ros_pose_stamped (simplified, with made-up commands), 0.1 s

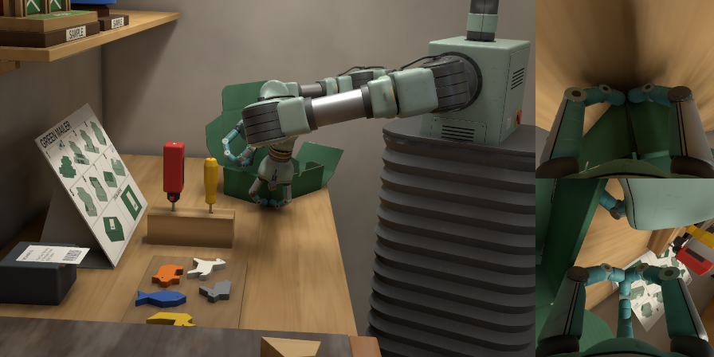R 594 107 976, 8 72 -68, 8 68 73, 0, tips 0 -8 133, 6 3 134, -7 4 134. L 509 64 867, 25 -18 -95, 61 79 1, 8, tips 0 14 131, 7 -4 129, -11 -6 132. Base. Camera -312 1636 1438, 45 -85 -27, -88 -48 5
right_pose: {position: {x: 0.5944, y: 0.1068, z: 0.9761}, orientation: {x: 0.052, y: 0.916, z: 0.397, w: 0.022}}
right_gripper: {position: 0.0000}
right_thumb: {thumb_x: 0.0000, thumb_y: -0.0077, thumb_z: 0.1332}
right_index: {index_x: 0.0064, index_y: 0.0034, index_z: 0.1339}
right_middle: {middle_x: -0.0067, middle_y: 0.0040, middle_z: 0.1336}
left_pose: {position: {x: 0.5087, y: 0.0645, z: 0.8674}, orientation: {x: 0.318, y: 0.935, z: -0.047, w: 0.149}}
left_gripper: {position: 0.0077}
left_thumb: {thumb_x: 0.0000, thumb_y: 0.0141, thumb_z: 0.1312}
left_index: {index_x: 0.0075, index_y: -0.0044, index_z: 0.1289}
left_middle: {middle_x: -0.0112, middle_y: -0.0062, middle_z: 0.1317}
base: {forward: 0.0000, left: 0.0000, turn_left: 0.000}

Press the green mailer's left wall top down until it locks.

right_pose: {position: {x: 0.5942, y: 0.1057, z: 0.9769}, orientation: {x: 0.052, y: 0.916, z: 0.397, w: 0.022}}
right_thumb: {thumb_x: 0.0000, thumb_y: -0.0047, thumb_z: 0.1307}
right_index: {index_x: 0.0005, index_y: 0.0008, index_z: 0.1304}
right_middle: {middle_x: -0.0019, middle_y: 0.0010, middle_z: 0.1301}
left_pose: {position: {x: 0.5088, y: 0.0645, z: 0.8673}, orientation: {x: 0.319, y: 0.935, z: -0.047, w: 0.150}}
left_gripper: {position: 0.0000}
left_thumb: {thumb_x: 0.0000, thumb_y: 0.0035, thumb_z: 0.1231}
left_index: {index_x: -0.0015, index_y: 0.0006, index_z: 0.1229}
left_middle: {middle_x: 0.0051, middle_y: 0.0019, middle_z: 0.1172}
base: {forward: 0.0001, left: 0.0000, turn_left: 0.000}
